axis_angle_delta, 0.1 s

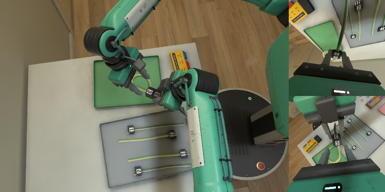R 584 -17 241, -45 20 -87, 41 91 0, 50. L 529 11 213, 44 -19 -88, 39 92 0, 34. Camera 561 259 926, 2 -32 -95, -100 0 -2

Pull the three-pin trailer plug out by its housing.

right position: -0.6 0.4 -0.6; rotation: 0.56 0.61 0.56 0.4
left position: 0.0 0.0 0.0; gripper: 0.0
